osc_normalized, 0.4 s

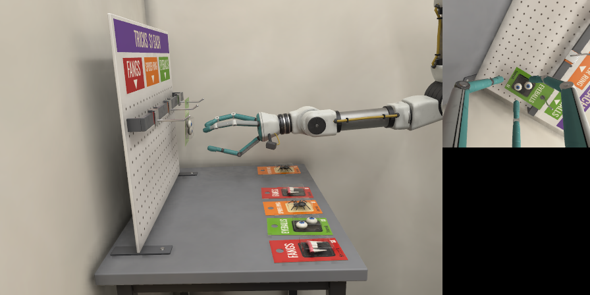R 551 -493 972, 94 -32 -9, 9 -3 100, 67, tips 0 -40 200, 35 20 200, -35 20 200. Base. Camera 808 487 1192, -28 -93 -25, -95 30 -5

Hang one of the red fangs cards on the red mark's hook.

[-0.216, 0.143, -0.166, 0.195, 0.387, 0.050, 0.23, 0.000, 0.000, 0.000, 0.000, 0.000, 0.000, 0.000, 0.000, 0.000, 0.000, 0.000, 0.000]
